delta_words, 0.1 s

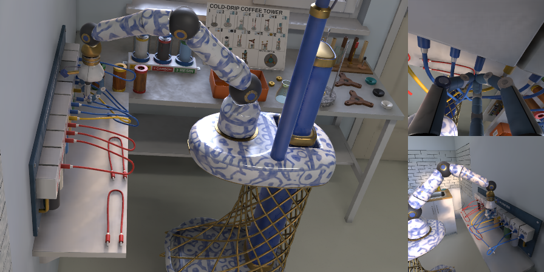R -246 1069 1587, 1 100 0, 10 0 100, 2, tips 0 -12 145, 7 4 143, -4 5 143. Base. Camera 1253, 9 59 80, 99 -14 0

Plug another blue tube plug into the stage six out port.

R left 1 up 2 near 1 cw 1 tipleft 2 open 1t500515492i483490488m514489489 B500500500
